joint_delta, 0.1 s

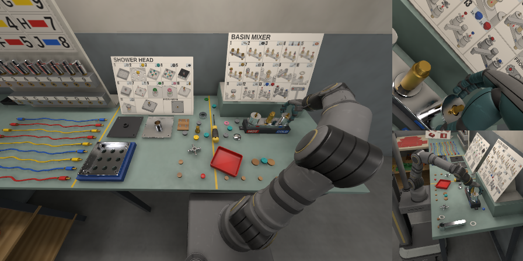R joints 53 18 12 86 26 51 -53, 474 -276 896, 0 1 -100, 100 -1 0, 54, tips 13 6 104, 20 72 105, 6 73 106. Torso joints 363. Base. Head 0 50. Camera 17 158 1331, 64 0 -77, 0 -100 0

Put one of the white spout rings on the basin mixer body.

R493495494451485547530500t500500500i500500500m500500500 B500500500
